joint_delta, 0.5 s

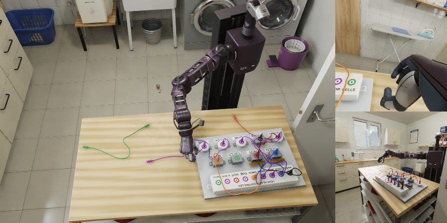R joints 78 69 -56 60 80 -58 30, 586 -517 179, 34 33 -88, 81 -58 9, 12, tips 14 22 91, 15 57 91, 5 36 62, -8 33 56, -18 33 50. Torso joints 633. Base. Camera 1208 -830 1427, -58 18 -79, 32 95 -3

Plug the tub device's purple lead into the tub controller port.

R526540494445450458261501t500500500i500500500m500500500r500500500l500501500 B500500500
